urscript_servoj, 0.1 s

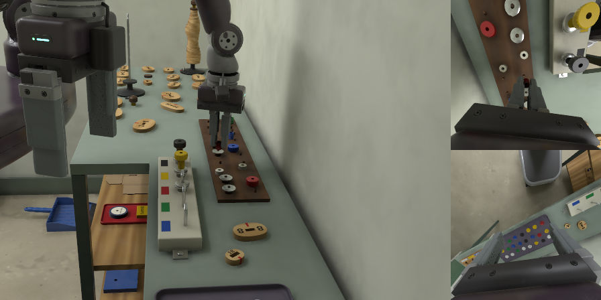R joints 5 -6 20 113 0 53 -5, 353 -214 264, 0 0 -100, 0 100 0, 94. L joints 22 25 30 103 0 23 69, 387 323 67, 0 0 -100, -100 -2 0, 13. Torso joints 678. Base. Camera 572 -602 442, -17 91 -39, 98 20 5
servoj([0.0909, -0.1026, 0.3550, 1.9697, -0.0004, 0.9210, -0.0906]) # right
rq_move(0) # right
servoj([0.3882, 0.4393, 0.5201, 1.7908, 0.0014, 0.3946, 1.1998]) # left
rq_move(220) # left
set_torso([0.678])
set_base([0.000, 0.000, 0.0000])

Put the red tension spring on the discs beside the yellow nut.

servoj([0.0905, -0.1012, 0.3549, 1.9682, 0.0001, 0.9210, -0.0906]) # right
servoj([0.2602, 0.3280, 0.5281, 1.8924, 0.0007, 0.3980, 0.9894]) # left
rq_move(228) # left
